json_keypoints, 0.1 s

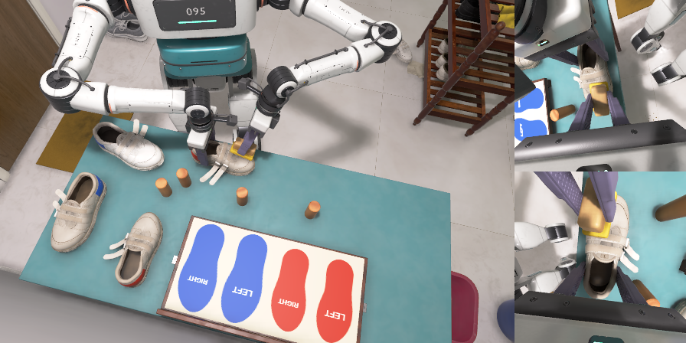R 382 -13 33, 0 0 -100, 94 -34 0, 68. L 397 100 77, 18 -39 -91, -89 32 -31, 33. Base. Camera 875 59 961, -40 7 -91, 11 99 3
{"right": {"points": [381.8, -13.1, 153.4, 340.6, 1.3, 33.2, 423.6, -28.2, 33.5]}, "left": {"points": [375.4, 146.2, 185.4, 373.2, 108.4, 68.6, 420.4, 91.4, 85.1]}, "base": [0.0, 0.0, 0.000]}

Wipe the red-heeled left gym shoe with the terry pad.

{"right": {"points": [381.7, -12.0, 154.1, 344.9, 1.3, 34.1, 418.6, -24.7, 34.1]}, "left": {"points": [390.4, 186.3, 168.0, 402.8, 144.5, 55.7, 420.7, 138.1, 61.9]}}
